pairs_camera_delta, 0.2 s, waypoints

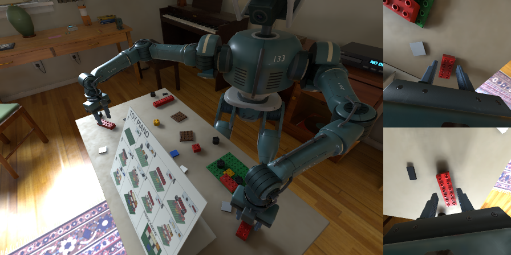R -436 -42 958, 3 75 66, -46 60 -65, 45. L 168 278 572, 4 75 66, 82 36 -45, 45. Base. Camera 633, -4 -75 -66

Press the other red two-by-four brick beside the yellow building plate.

R: position x=+0 y=+0 z=-1 grip=+1 | L: position x=+1 y=+10 z=+9 rotation rx=-0.1 ry=+0.8 rz=+0.4 grip=-28 | base forward=+1 left=+0 turn_left=+0.0
